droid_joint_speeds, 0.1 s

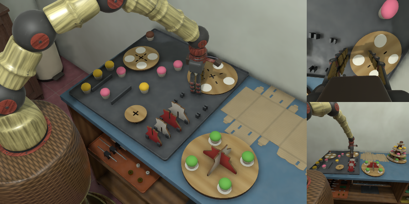R joints 19 42 27 69 9 35 -138, 716 -206 830, 13 5 -99, 92 37 14, 70. Torso joints 251. Base. Camera -144 -846 1899, 45 50 -74, 68 -73 -7

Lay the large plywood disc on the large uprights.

[0.01, 0.00, 0.00, -0.01, 0.02, -0.01, -0.05, 0.47, 0.000, 0.000, 0.000, 0.00]
